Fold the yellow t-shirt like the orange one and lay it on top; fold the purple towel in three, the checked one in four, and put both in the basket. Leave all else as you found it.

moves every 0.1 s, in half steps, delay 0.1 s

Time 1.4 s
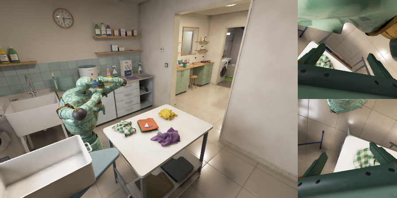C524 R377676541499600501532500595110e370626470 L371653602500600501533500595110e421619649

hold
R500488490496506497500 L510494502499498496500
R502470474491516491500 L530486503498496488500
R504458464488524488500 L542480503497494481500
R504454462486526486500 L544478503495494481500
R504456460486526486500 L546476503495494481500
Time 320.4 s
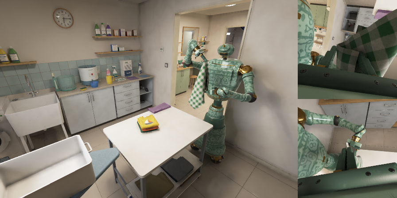C524 R639551588558571460443500418002e616566657 L654630590470531590405500469056e739632547

hold
hold
hold
hold
hold
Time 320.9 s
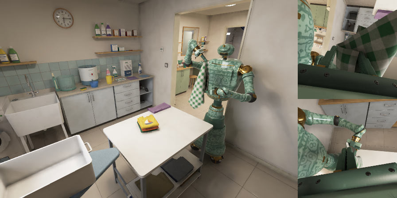C524 R639551588558571460443500418002e616566657 L654630590470531590405500469056e739632547

hold
hold
hold
hold
hold
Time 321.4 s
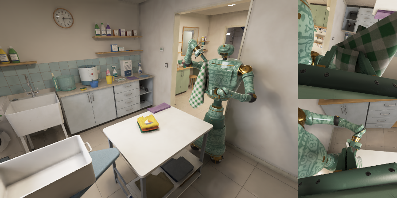C524 R639551588558571460443500418002e616566657 L654630590470531590405500469056e739632547

hold
L500500502496508499500
L498500502494516499497
L498500500496518499500
L498502500496518497493
L498500500494520497500
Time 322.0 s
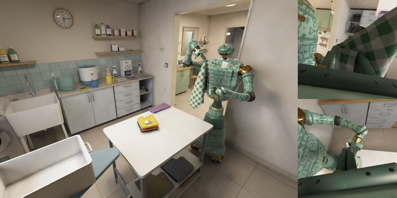C524 R639551588558571460443500418002e616566657 L653630590477533592403500475053e735629546

L498498500494520499494
L496500497494520499500
L496500497496518499493
L496500497498512500500
L496498499498506500494
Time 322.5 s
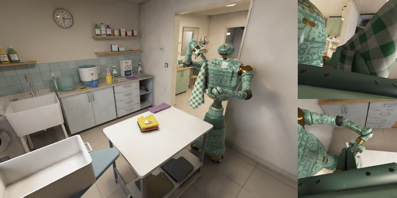C524 R639551588558571460443500418002e616566657 L652630589495537593400500494033e725623546

L496500501
L496498501500500500493
L496500499
L496498499500502500493
L494498501
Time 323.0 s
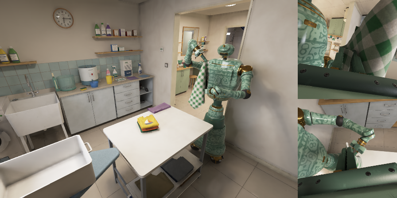C524 R639551588558571460443500418002e616566657 L651630589497537593400501497020e723622546

L494500501500500502496
L494500501
L496500501500500500495
L496498501
L496498501
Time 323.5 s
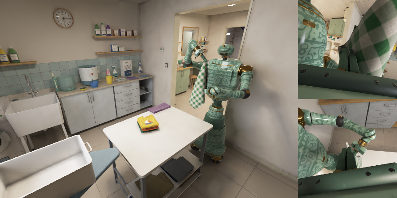C524 R639551588558571460443500418002e616566657 L649630589498537593400500497002e721621547

hold
hold
L500500500
hold
hold
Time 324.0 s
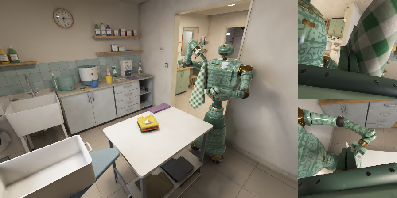C524 R639551588558571460443500418002e616566657 L649630589498537593400500498002e720621547

hold
R496506514500504500500 L514492488490494500500
R490512525500508500500 L526484476480486499500
R489514531500510500500 L531480468474484500500
R489514531502508500500 L529478470476484500500
